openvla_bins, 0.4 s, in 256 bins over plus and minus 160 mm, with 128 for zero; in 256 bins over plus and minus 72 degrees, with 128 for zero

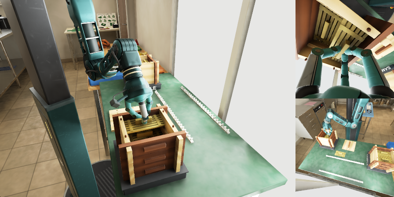R -18 68 633, 15 82 55, -29 -50 82, 6, tips 0 -19 150, 7 4 147, -6 4 147. Base. Camera 562, -2 -86 -50

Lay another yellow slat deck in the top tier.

128 135 133 128 128 128 0 128 128 128 128 128 128 128 128 128 128 128 128
